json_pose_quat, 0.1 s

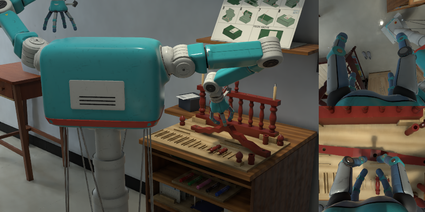R 303 -450 121, 37 -26 -89, -92 -20 -33, 33, tips 0 -23 123, 23 0 123, 0 23 123, -24 0 123. L 439 312 505, 0 0 -100, 0 -100 0, 126, tips 0 73 123, 73 0 123, 0 -73 123, -73 0 123. Base. Camera -1501 -368 746, 95 11 -30, 11 -99 -1
{"right": {"position": [0.303, -0.450, 0.121], "rotation": [0.024, -0.740, 0.631, -0.230], "gripper": 0.033, "thumb": [0.000, -0.023, 0.123], "index": [0.023, 0.000, 0.123], "middle": [0.000, 0.023, 0.123], "ring": [-0.024, 0.000, 0.123]}, "left": {"position": [0.439, 0.312, 0.505], "rotation": [0.001, 1.000, 0.000, -0.001], "gripper": 0.126, "thumb": [0.000, 0.073, 0.123], "index": [0.073, 0.000, 0.123], "middle": [0.000, -0.073, 0.123], "ring": [-0.073, 0.000, 0.123]}, "base": [0.000, 0.000, 0.000]}

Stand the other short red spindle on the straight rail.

{"right": {"position": [0.272, -0.438, 0.102], "rotation": [0.012, -0.753, 0.641, -0.148], "gripper": 0.034, "thumb": [0.000, -0.023, 0.124], "index": [0.024, 0.000, 0.123], "middle": [0.000, 0.024, 0.123]}}
